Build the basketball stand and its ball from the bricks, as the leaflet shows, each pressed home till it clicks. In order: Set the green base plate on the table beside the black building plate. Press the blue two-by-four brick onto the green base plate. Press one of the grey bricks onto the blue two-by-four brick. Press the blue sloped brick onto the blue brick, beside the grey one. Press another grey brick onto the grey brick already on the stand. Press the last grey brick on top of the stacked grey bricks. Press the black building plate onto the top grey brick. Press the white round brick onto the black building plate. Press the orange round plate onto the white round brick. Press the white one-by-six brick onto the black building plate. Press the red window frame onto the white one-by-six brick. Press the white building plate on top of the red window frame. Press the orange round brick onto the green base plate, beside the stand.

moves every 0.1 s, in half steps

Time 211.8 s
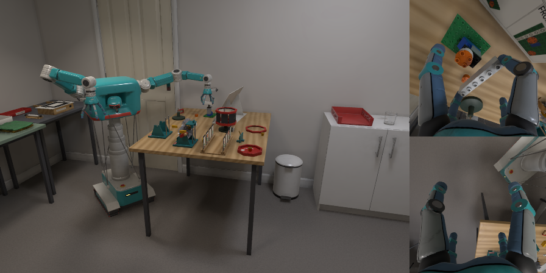C520 R318620683500600500581500559126t500427623i572500623m500572623r428500623e249556702 L505644866500600500589500455089t500553623i575500622m500451623r425500621e435585888

L514530511500486498500
L505510505
hold
hold
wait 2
L501500504
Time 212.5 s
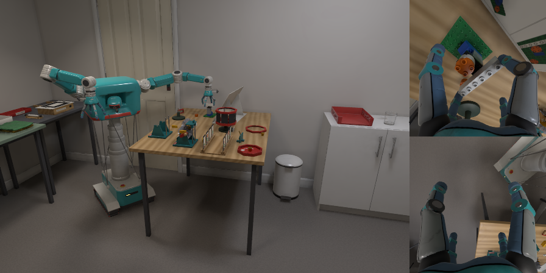C520 R318620683500600500581500559126t500427623i572500623m500572623r428500623e249556702 L506646866500600500591500458089t500553623i575500622m500451623r425500621e437587887

L502504509
L502508509
L501508506
L501506504
L500504502
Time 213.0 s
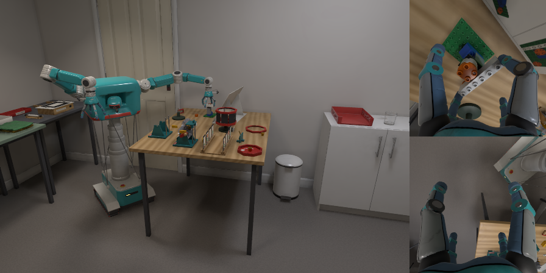C520 R318620683500600500581500559126t500427623i572500623m500572623r428500623e249556702 L507649868500600500591500458089t500553623i575500622m500451623r425500621e437588886

L500502502
L500502502
hold
hold
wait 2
L498500502
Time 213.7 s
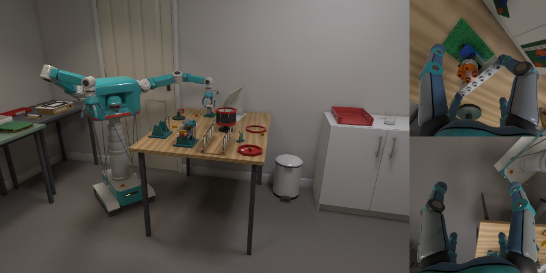C520 R318620683500600500581500559126t500427623i572500623m500572623r428500623e249556702 L507649868500600500591500458089t500553623i575500622m500451623r425500621e437589886

hold
hold
L498498500
L500498500
L500500500
